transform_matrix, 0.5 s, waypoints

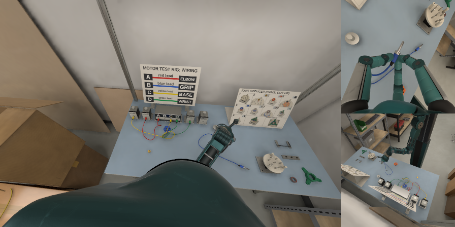R 473 -238 158, 16 -54 -83, -96 -29 0, 5, tips 0 -21 151, 6 3 154, -3 2 151. Base. Camera 100 21 822, 57 17 -81, 29 -96 0
matrix: 0.240 -0.958 0.159 0.473 -0.794 -0.287 -0.536 -0.238 0.559 0.002 -0.829 0.158; gripper: 0.005; thumb: 0.000 -0.021 0.151; index: 0.006 0.003 0.154; middle: -0.003 0.002 0.151
base: 0.000 0.000 0.000

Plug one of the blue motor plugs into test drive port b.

matrix: 0.587 -0.711 0.387 0.494 -0.594 -0.703 -0.392 -0.102 0.550 0.000 -0.835 0.161; gripper: 0.029; thumb: 0.000 0.003 0.138; index: -0.030 -0.017 0.120; middle: 0.029 -0.016 0.121
